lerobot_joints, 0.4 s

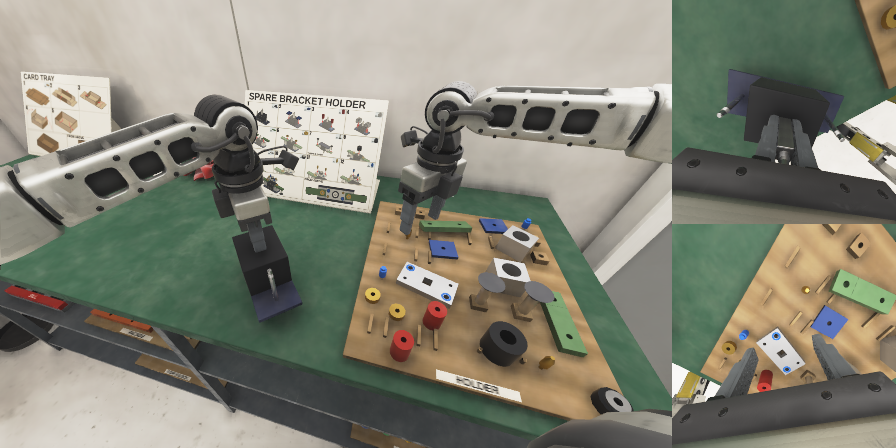R joints 108 64 -110 103 -83 85 23, 434 -320 934, -1 1 -100, 25 -97 -1, 72. L joints 86 7 -82 72 -96 96 -18, 488 -12 931, 0 0 -100, -99 -12 0, 16. Torso joints 374. Base. Head -20 40. Camera 121 -29 1256, 72 -26 -65, -34 -94 0
{"right_j1.pos": 107.8, "right_j2.pos": 63.6, "right_j3.pos": -109.5, "right_j4.pos": 102.7, "right_j5.pos": -82.7, "right_j6.pos": 84.9, "right_j7.pos": 23.0, "right_grip.pos": 65, "left_j1.pos": 86.1, "left_j2.pos": 6.9, "left_j3.pos": -81.7, "left_j4.pos": 72.4, "left_j5.pos": -96.2, "left_j6.pos": 96.5, "left_j7.pos": -18.0, "left_grip.pos": 14, "t1.pos": 374.0, "forward.pos": 0.0, "left.pos": 0.0, "turn_left.pos": 0.0, "pan.pos": -20.0, "tilt.pos": 40.2}

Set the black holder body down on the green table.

{"right_j1.pos": 103.1, "right_j2.pos": 68.9, "right_j3.pos": -114.1, "right_j4.pos": 94.1, "right_j5.pos": -86.0, "right_j6.pos": 77.7, "right_j7.pos": 45.9, "right_grip.pos": 65, "left_j1.pos": 86.9, "left_j2.pos": 0.7, "left_j3.pos": -82.2, "left_j4.pos": 75.3, "left_j5.pos": -95.2, "left_j6.pos": 96.9, "left_j7.pos": -31.8, "left_grip.pos": 0, "t1.pos": 373.8, "forward.pos": 0.0, "left.pos": 0.0, "turn_left.pos": 0.0, "pan.pos": -20.0, "tilt.pos": 40.2}
